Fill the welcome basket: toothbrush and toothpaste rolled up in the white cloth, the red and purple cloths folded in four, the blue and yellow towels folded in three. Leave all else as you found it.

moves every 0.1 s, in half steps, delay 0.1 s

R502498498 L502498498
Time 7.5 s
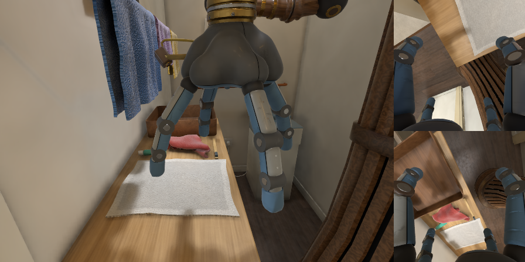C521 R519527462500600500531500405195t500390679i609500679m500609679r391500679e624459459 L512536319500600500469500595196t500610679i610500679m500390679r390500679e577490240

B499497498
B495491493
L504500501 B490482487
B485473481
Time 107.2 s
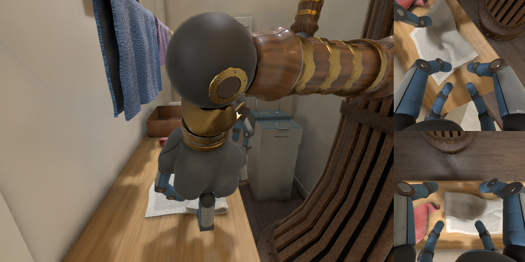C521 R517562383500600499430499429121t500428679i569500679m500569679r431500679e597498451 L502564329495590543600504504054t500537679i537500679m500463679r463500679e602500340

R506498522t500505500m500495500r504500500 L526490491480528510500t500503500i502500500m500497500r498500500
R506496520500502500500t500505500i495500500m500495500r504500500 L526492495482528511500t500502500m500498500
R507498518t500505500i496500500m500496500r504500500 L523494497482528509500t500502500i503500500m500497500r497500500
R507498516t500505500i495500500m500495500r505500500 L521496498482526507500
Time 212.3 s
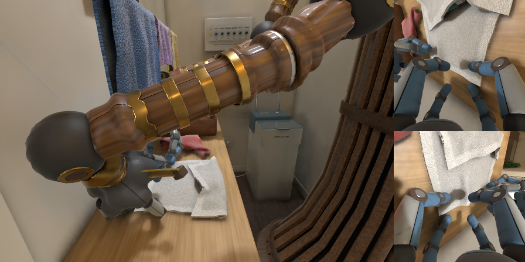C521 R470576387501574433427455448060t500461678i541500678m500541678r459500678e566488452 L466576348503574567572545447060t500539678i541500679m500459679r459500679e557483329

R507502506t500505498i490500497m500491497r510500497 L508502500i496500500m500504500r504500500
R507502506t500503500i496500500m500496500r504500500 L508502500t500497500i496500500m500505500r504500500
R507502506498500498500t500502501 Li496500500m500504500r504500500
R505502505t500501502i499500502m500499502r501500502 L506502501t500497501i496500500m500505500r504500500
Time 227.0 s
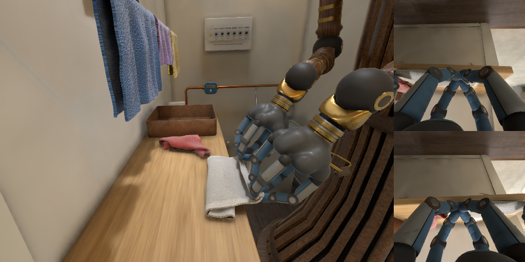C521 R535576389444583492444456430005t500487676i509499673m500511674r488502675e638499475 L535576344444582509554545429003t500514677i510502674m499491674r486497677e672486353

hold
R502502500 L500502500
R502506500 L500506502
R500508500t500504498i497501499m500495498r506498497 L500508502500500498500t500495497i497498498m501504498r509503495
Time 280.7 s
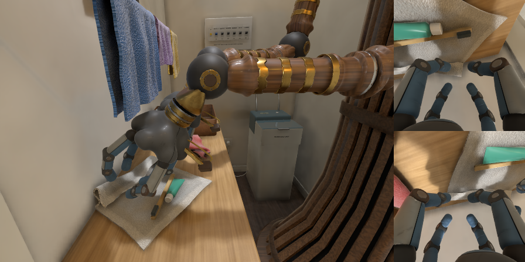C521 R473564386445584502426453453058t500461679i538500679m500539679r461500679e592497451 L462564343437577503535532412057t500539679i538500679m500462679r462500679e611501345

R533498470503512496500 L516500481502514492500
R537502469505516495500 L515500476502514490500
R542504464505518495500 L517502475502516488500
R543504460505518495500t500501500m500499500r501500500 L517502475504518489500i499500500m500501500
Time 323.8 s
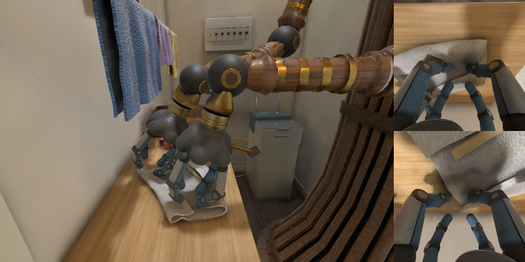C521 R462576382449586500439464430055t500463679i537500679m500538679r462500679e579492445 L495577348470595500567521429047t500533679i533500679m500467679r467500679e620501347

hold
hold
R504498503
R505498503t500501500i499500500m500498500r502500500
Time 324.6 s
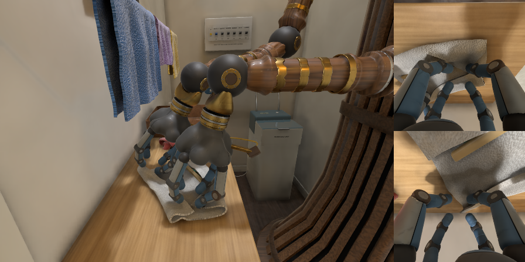C521 R466575383451587500438465430050t500465679i535500678m500535678r465500678e582493446 L495577348470595500567521429047t500533679i533500678m500467679r467500679e620501347

R538494502500500492500t500503501i497500501m500497501r503500501
R541500500500500492500t500501500i499500500m500499500r501500500 Lt500502500i501500501
R535504499501500494500t500504499i495500498m500494498r506500498
R529506500501500494500t500503500i498500501m500498501r502500501
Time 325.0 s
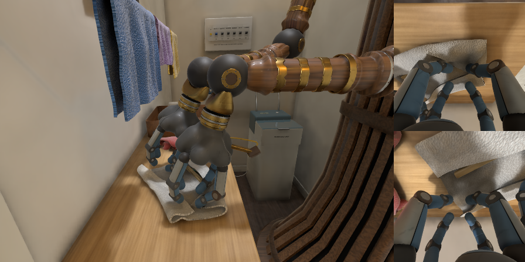C521 R475575382456590500436469430043t500468678i531500677m500531677r470500677e586495447 L495577348470595500567521429047t500533678i533500679m500467679r467500679e620501347

R518508500t500503499i497500499m500497499r503500499 Lt500502501
R508510502499500496500t500499501i503500502m500502502r498500502
R504512503t500501500i499500500m500499500r501500500
R502510502t500505498i493500497m500493497r507500497
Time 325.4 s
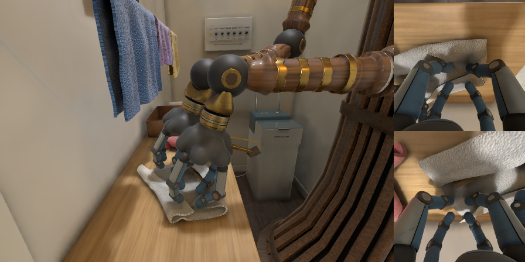C521 R477577382459591500435470430040t500470678i530500678m500529678r471500678e586495447 L495577348470595500567521429047t500533679i533500679m500467679r467500679e620501347

R506506501500500498500t500499500i500499500m500499500r501500500
R511502504501500496500t500501500i497500499m500496499r504500499
R517500506t500503499i495500498m500494498r506500498
R521500506499500496500m500493497r507500497
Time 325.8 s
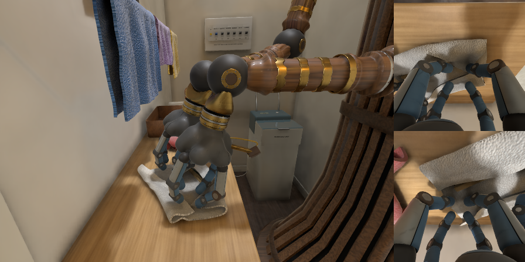C521 R480579383461592500435472430027t500475676i524500675m500522676r478500676e587495448 L495577348470595500567521429047t500533679i533500679m500467679r467500679e620501347

R525498507m500496498r504500498
R525498509500500498500t500500501i500500501m500501501r499500501
R529500510501500496500t500498501i503500502m500503502r497500502 Li500499500
R529500510t500498501i504500502m500504502r496500502
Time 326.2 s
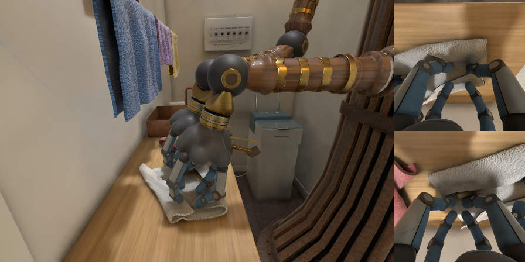C521 R485578384463593500434474430026t500476677i523500676m500521676r479500676e590497450 L495577348470595500567521429047t500533679i533500679m500467679r467500679e620501347

R527500509498500498500t500498502i503500502m500503502r497500502
R525500509501500496500i503500502m500503502r497500502 Lt500502502
R521498508t500498501 Li500501500
R517500506500500498500
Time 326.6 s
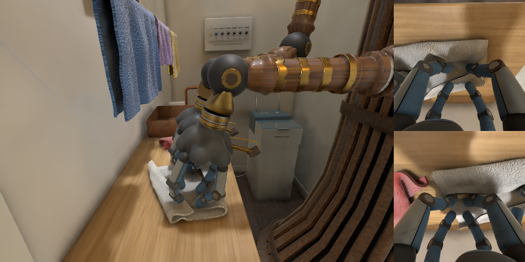C521 R490578386465594500433475430031t500475678i526500678m500525678r475500678e594498451 L495577348470595500567521429046t500533679i533499679m500467679r467500679e620501347

R509500504
R504500503t500499501
hold
Lt500503500
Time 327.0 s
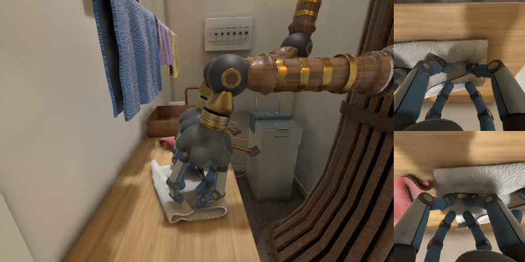C521 R491578386466594500433476430031t500474678i526501678m500525678r475500678e595498452 L495577348470595500567521429046t500533679i533500679m500467679r467500679e620501347

hold
R498496502499498506500 L500494502500498502500
R494490501499496514500 L498486502500496502500
R489486502498494518500t500498501i502500501m500502501r498500501 L496482501500494500500
R485486501498494520500t500497501i503500501m500504501r496500501 L493480503500490500500i501500500m500499500r499500500
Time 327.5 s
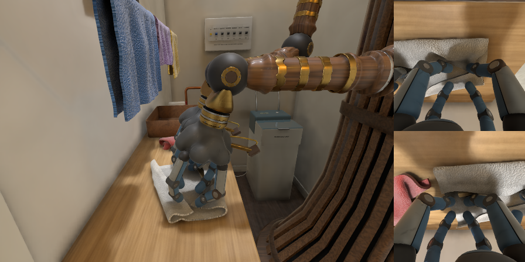C521 R489577386458591498437470428033t500473679i527500678m500525678r475500678e598499453 L494575347470595499569521431049t500535679i533500679m500467679r467500679e620501347

R482490500500492518500t500496501i504500501m500505501r494500501 L491484502500488500500t500499500
R482494500500490518500t500498500r497500500 L491492502500486500500m500498500r498500500
R480498500497488516500t500497500i503500500m500504500r497500500 L487496502500482500500i501500500
R478500500497486516500m500502500 L485498503500480500500t500501500i502500500m500498500r498500500
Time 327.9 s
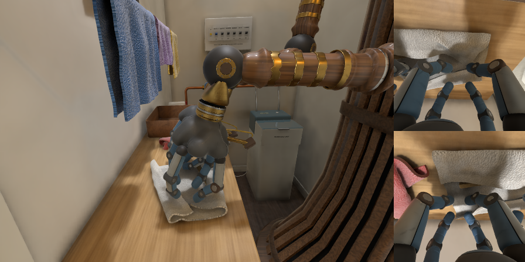C521 R484575386448585495446463425040t500470679i530500679m500530679r470500679e601499455 L492574348470595496575521437049t500535679i534500679m500466679r466500679e617501347

R473500503497484516500t500497500i502500500m500502500r497500500 L485500503500478500500
R473500503497482514500i502500500m500502500 L487500504500474500500t500502500i502500500r498500500
R473500501498484512500i502500500r498500500 L487498504500476500500m500499500r499500500
R473502501498486508500 L489500504500482498500
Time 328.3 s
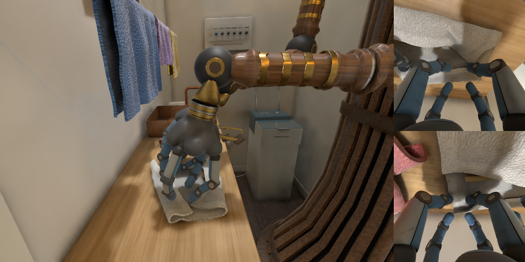C521 R477576385440579486461456419046t500467679i533500679m500533679r467500679e602500456 L488574348472595490586521454053t500536679i536500679m500464679r464500679e612501347

R473500501499488504500 L491504502500486498500
R474498497500490502500 L494504501502490498500
R476500495500492498500 L496506501502494498500
R477500493501494496500 L498510502500496498500
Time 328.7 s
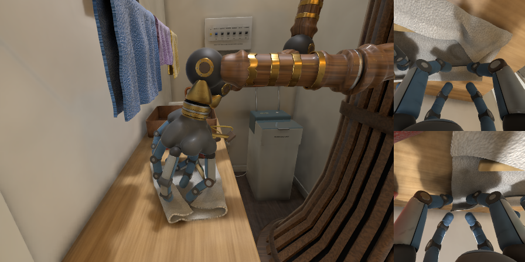C521 R472576385440578482468456416047t500467679i533500679m500533679r467500679e597499455 L486575348474596489590520461054t500537679i537500679m500464679r464500679e608501347

R477498493501494494500 L497510504501496496500
R481500494502496492500 L497510504
R483498494502496490500 L498506502500498498500
R485500495504496489500 L502506500501498496500
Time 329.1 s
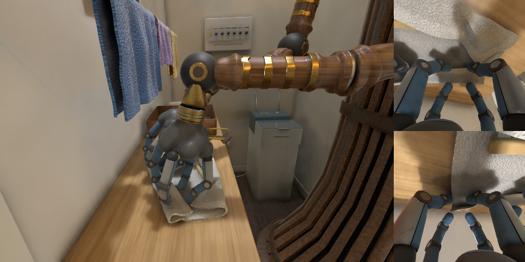C521 R467577383445581480469458415047t500467679i533500679m500533679r467500679e590497453 L485577348476597489591518464054t500537679i537500679m500464679r464500679e606501346

R486500497505498487500 L502504500501500496500
R489500496505500487500 L502504500
R491500496505502487500 L502502502502500498500
R493500496504502489500 L502502502503500496500t500501500
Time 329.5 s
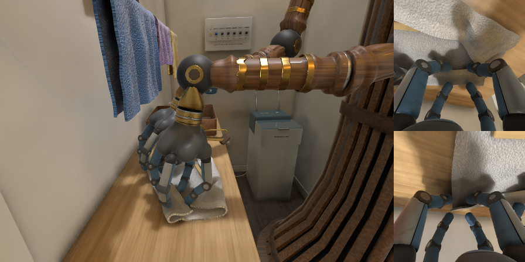C521 R463577382453587483466464413047t500467679i533500679m500533679r467500679e581494449 L485578348479597489592516464053t500536679i536500679m500464679r464500679e604501346

hold
L502502500t500501500
Lt500501500
hold
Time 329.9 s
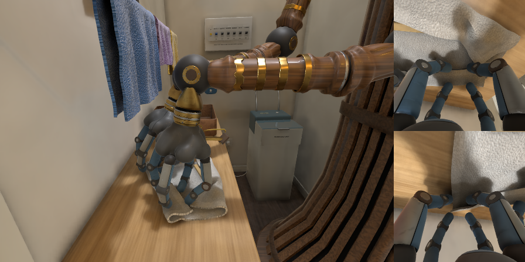C521 R463577382457589484464467413047t500467679i533500679m500533679r467500679e579493448 L485578348480598491592515464053t500536679i536500679m500464679r464500679e603500346

Rt500501500i499499501m500499500r501500500 Lt500499500i499500500m500502500r502500500
R502498500500500498500t500504499i496499499m500495498r505500498 Lt500496499i494500498m500507498r507500498
Rt500507497i491499496m500490496r510500496 L504502503t500492497i488500495m500513495r513500495
R502500502t500510495i486500493m500485493r515500493 Lt500489495i483500493m500518492r517500492
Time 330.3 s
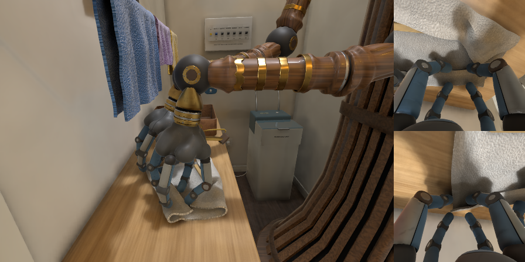C521 R463577382458589484464468413041t500469678i531500678m500530678r470500678e579493448 L485579348480598491592515464046t500533678i533500677m500468678r468500678e603500346

Rt500510495i486500493m500485493r515500493 L504500501500500500500r513500494
R504498501r510500496 L506498501t500494498m500508497r508500497
R504498501i495500498m500495498 L505498503
R504500501t500502500 L505500503t500498500i498500500m500502500r502500500
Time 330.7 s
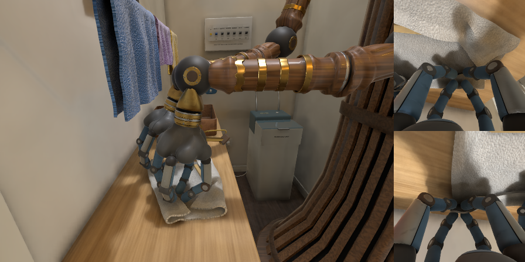C521 R463578382458589484464468413015t500480673i516500671m500515671r485500671e579493448 L486579349480598491592515464020t500523673i518500671m500483671r483500671e604501346

R504500503500500498500i498500500m500498500r501500500 L505500503500500498500t500500502i501500502m500499502r499500502
R504500503t500502500m500497500r502500500 L505498503t500506505i509500507m500490507r491500507
Ri497501500 L504498503t500505505i508500507m500492507r492500507
R504500501t500502500m501497499r502500499 L505500503t500501503i504500505m500495505r495500505
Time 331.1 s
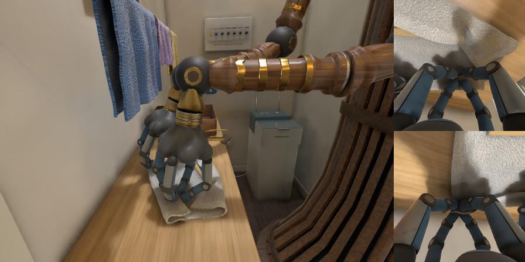C521 R463578382458590485464468412013t500482673i515499672m499514672r486500672e579493448 L487579349481598491592514464027t500525677i522500676m500478676r479500676e604501346

Rt500502500i496501499m501496499r503500499 L507500504t500498502i499500502m500502502r502500502
Rt500503499 Lt500497501i498500501r503500500
R504500503t500503499i496501498m501495498r503500499 L505502503t500498499i496501498m500506497r506500497
R504500503i495501498r504500499 L507502504t500493497i488501495m500513494r512500494
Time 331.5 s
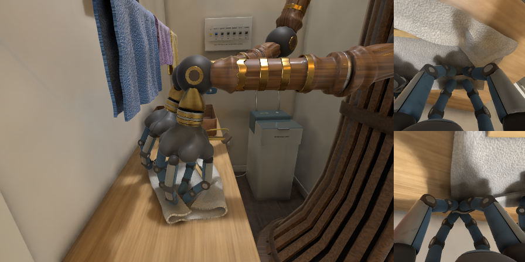C521 R464578382458590485464468412011t500483674i515499673m499514673r487500672e579493448 L487579349481598491592514464024t500522678i522499679m500478679r478500679e604501346

Rt500503499 Lt500489495i483501491m500518491r518500491
R504498503 L505500503
Rt500504499i495502498m501494498r504499498 L505500503
L507498504i491499495
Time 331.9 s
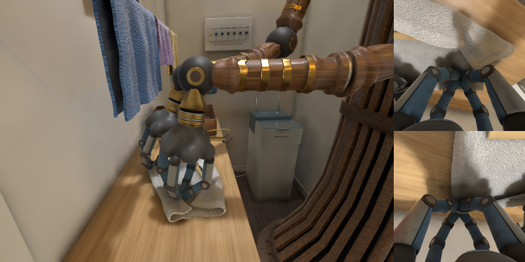C521 R464579382458590485464468412011t500483674i514499673m499513673r487501673e579493448 L488580350481598491592514464006t500514675i512500674m500489674r490500673e605501346

R504500503i494501497m501494497r505499497 L507498504t500495497
Rt500505498m501493496r506499497 L505500503i492500496m500509495
Ri493502497 L504500503r508500496
hold
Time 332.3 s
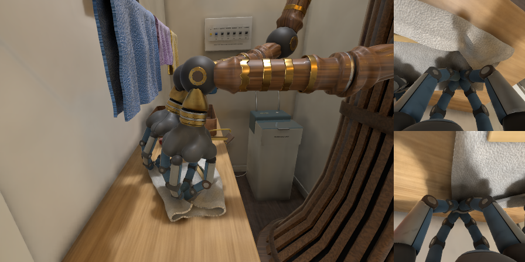C521 R464579382458590485464468412010t500484675i514499674m499513674r487501673e580493448 L489580350481598491592514464005t500514675i510500674m500489674r490501674e606501347

hold
Rt500505497m501492496r507499497 L504500503
hold
Ri493501496
Rt500506497m502492496
hold
L502498500
R504494503502502502500r507499496 L498494502502502502500
R505490503502504502500m502492496 L494488501501504506500
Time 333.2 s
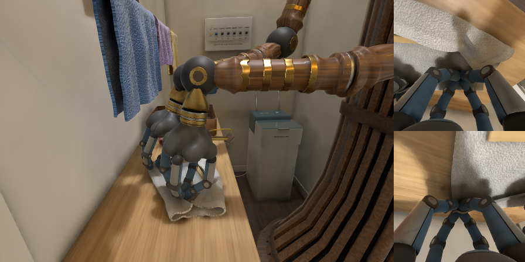C521 R465578382457589486463468413009t500484676i513498674m498512674r488501674e580493449 L489579350480598492592516463004t500513674i509501673m500489674r490501674e606501347

R507486504501506504500 L492484498500506508500t500496498
R507484504501508504500 L488482500500508508500
R507484504501510504500 L486480499500508510500
R505484503501508506500 L488480500500508510500t500496498i493499496r507499496
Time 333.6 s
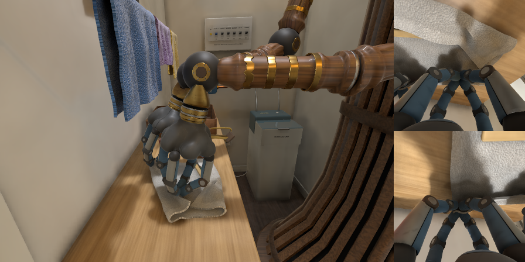C521 R465575383454588489459468415009t500484676i513498674m498512674r488501674e583494449 L486576350474596493589521459004t500513675i509501673m500490674r491501673e608501347

R506486501501506506500 L490484500500508508500
R505490503501506504500 L494488501501506506500
R504494503 L498492502m500509495
hold
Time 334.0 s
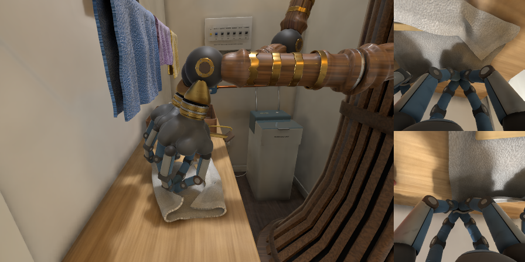C521 R466573383451587491457467416009t500484676i513498674m498512674r488501674e585495449 L484573350470595495586525455004t500513675i510501673m500490674r491501674e610501347

hold
Lt500495498
L500498500500500502500
R503492505500504502500 L494490501501504506500i492499496r508499496
R502486509501506504500 L486482499502510513500m500510495
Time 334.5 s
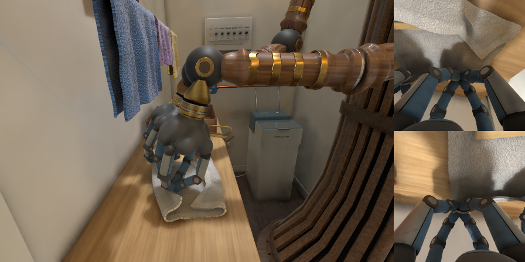C521 R466573383451587491456467416009t500484676i513498674m498512674r488501674e585495449 L483573350468595495585526455004t500513675i509501673m500490675r491501674e610501347

R500482512501508506500 L476476497501514516500t500495497
R498480512499512506500 L470474498500514520500i491499495r509499495
R498482512498512508500 L467478500498516522500t500494497
R498486512500512508500 L467486500496516522500m500511494
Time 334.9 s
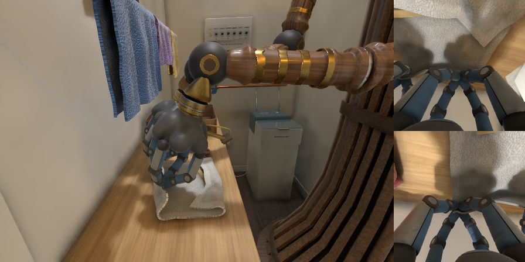C521 R465569386447585495452465420009t500484676i513498674m498512674r488501674e587496450 L477568349456590499576537447004t500513675i509501674m500489675r491501674e612501347

R496492511498512508500 L467492501494514519500
R494496509496512507500 L469498504491514516500
R494498511496512507500 L469500504489516516500r510499494
R490496510496512509500 L467500503491516514500t500493496m500512493
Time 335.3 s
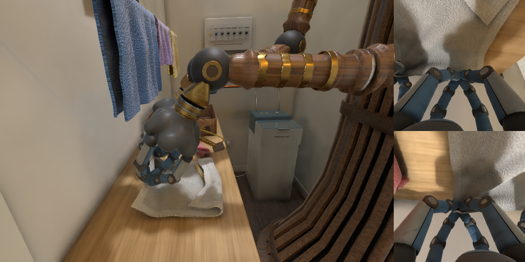C521 R464568388442581499447461425009t500484676i513497674m499512674r488501674e588496450 L469567350445583500564543436005t500513676i509501674m500489676r491501675e612501346

R488498508496510509500 L469502504493512513500t500503503i506499504m500497503r495499504
R489498506496506507500 L471502502493508513500t500500503i503499504m500499503r497499504
R485500505498504508500 L473504501496504511500i502499504m500501502r499499503
R482504507500502508500 L473504503500500510500t500495500i498500501m500504500r503500501
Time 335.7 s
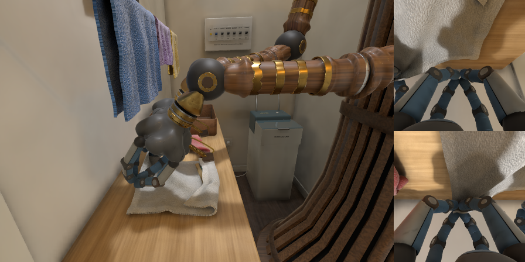C521 R460568389437578500445456430009t500484676i513497674m499513674r488501674e588496450 L461567350437578501554545429008t500515679i513500678m500487679r487500678e609501346

R481506504498500508500 L475508503500498508500t500494500i496500500m500506500r505500500
R485504503 L484506501t500494500i495500500m500506500r506500500
R494500501500500502500 L494500501500500502500t500493499i494500500m500507499r506500499
Lt500495497i495500497m500507496r506500497
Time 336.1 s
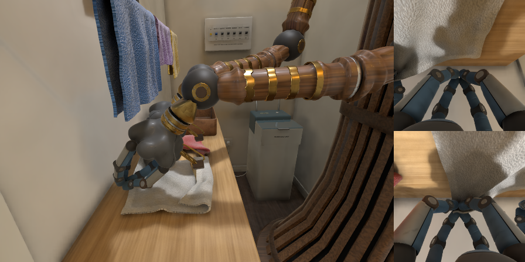C521 R456569390434575501446453430009t500484676i513497674m499513674r488501674e586495449 L456569350433575501552547429004t500512681i512500681m500488682r489500681e606501346

Lt500492496i491500495m500511494r510500495
hold
hold
Lm500510495
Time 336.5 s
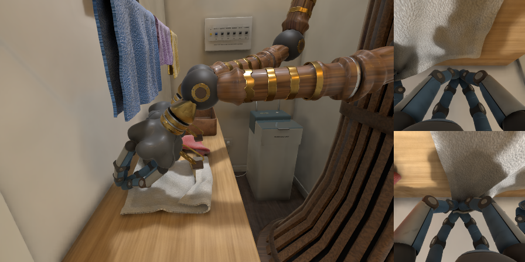C521 R456569390434575501446453430009t500484676i513497674m499513674r488501674e586495449 L456569350433575501552547429002t500511681i511500680m500489681r490500681e606501346

Lr509500495
Lt500493496
L505498497502502498500t500494496i493501496m500508495r507500495
L508498489509508498500t500496497i494501497m501506496r505499497
L513498484513512496500t500503498i501501498m501498497r497499498
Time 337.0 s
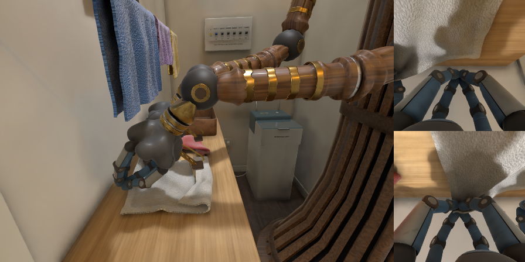C521 R456569390434575501446453430009t500484676i513497674m499513674r488501674e586495449 L457569348434575506550550429004t500511680i512500680m500488681r489499680e606501346

L516498481517514495500t500504499i503501499m501497498r496499499
L515498478520516494500t500504499i503501499m501497499r496499499
L515498476522518492500t500504500i504500500m500497500r496500500
L515498478522520490500t500505500i506500500m500495500r494500500
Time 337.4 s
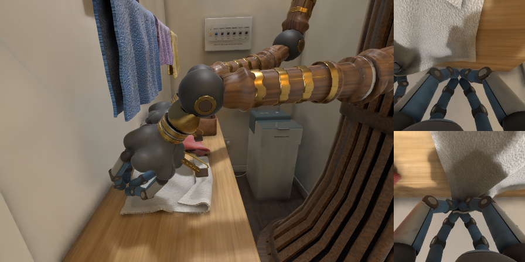C521 R456569390434575501446453430009t500484676i513497674m499513674r488501674e586495449 L460569345439576523545557431011t500516679i515501679m501485679r485499679e605501344

L514496480523520488500t500504500i504500500
L509496484523518488500t500504500i505500500m499494500r495501500
L508498489523514488500t500504500
L505496495519512486500t500505500i506499500m499494500r495501500
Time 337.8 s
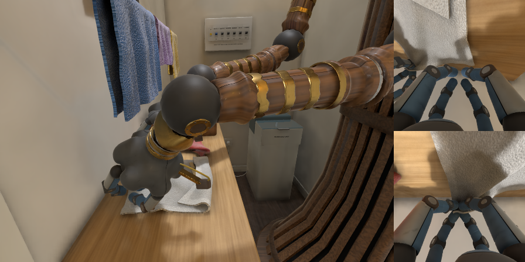C521 R456569390434575501446453430009t500484676i513497674m499513674r488501674e586495449 L462569342450575543541565436023t500521679i520501679m501479679r480499679e597499340

L500496500516512483500
L499496506516510481500t500504500i505499500m500495500r495500500
L498496512517508479500t500504500i505500500m500496500r495500500
L495494513517508477500t500505500i505500500m500495500r494500500
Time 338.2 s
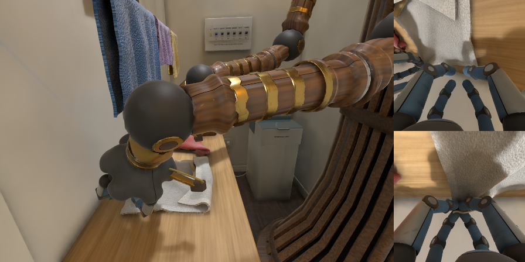C521 R456569390434575501446453430009t500484676i513497674m499513674r488501674e586495449 L462569343464574556546567441033t500527679i526500679m500474679r474500679e585496336

L495492515516508473500t500505500i505500500m500495500r494500500
L494494517514506472500t500504500i505500500m500495500r495500500
L494494517513506474500t500505500i505500500m500495500r495500500
L495494515511504476500t500505500i506500500m500495500r495500500
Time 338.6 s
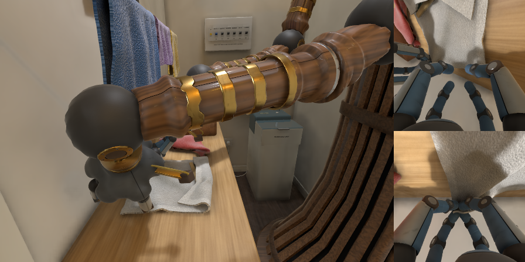C521 R456569390434575501446453430009t500484676i513497674m499513674r488501674e586495449 L461568347484572567558562447046t500533679i533500678m500467679r467500679e570490332

L495492513507502477500t500506500i505500500m500495500r495500500
L496496511504502478500i505500500m500495500r495500500
L494500509502500482500t500505500i505500500m500495500r495500500
L494504507497500485500t500504500i506500500m500494500r494500500
